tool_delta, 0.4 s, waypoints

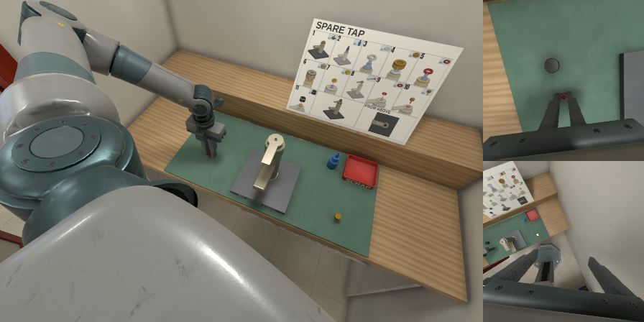R 417 -58 93, 12 99 -7, 54 -12 -83, 128. L -120 697 511, 0 100 0, 91 0 -41, 19. Base. Head 44 56. Camera 718, 0 83 56, 100 0 0

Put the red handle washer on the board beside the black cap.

R500500500 L500500500500501500511 E499500
